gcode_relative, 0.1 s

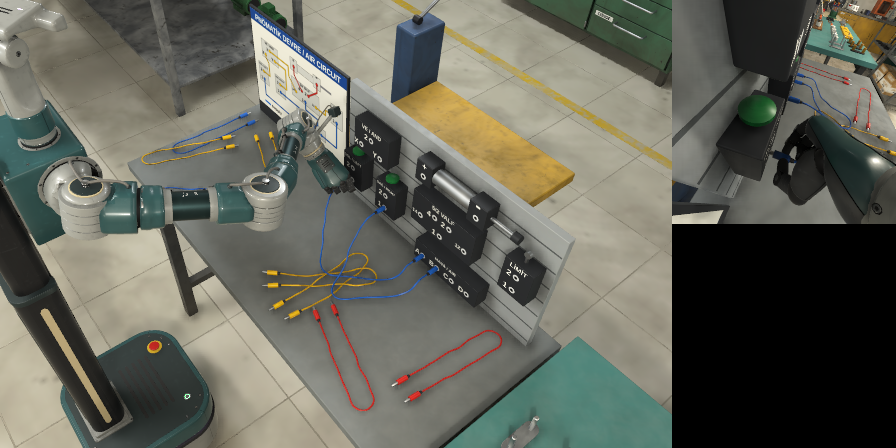R 685 -183 98, 40 4 -92, -7 -100 -7, 0, tips 18 35 106, 19 56 108, 7 45 62, -11 43 56, -22 42 51. Base. Camera -71 -1120 1277, 41 53 -74, 79 -61 0

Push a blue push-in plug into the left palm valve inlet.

G91 G1 X2.7 Y-0.2 Z1.1 A0.2 B0.3 C-0.7 S0.0
